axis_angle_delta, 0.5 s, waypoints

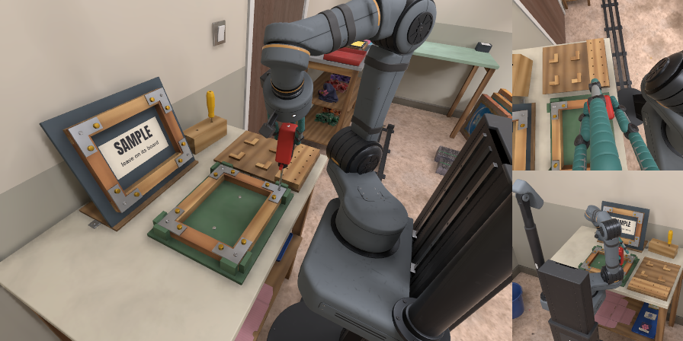R 311 -121 223, 8 -55 -83, -81 -52 27, 49. Base. Camera 124 487 582, 32 -72 -62, -89 -46 7

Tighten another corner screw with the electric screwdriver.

position: 0.0 -0.1 -0.5; rotation: 0.97 -0.12 -0.20 0.5; gripper: 4.0
base: 0.0 0.0 0.0
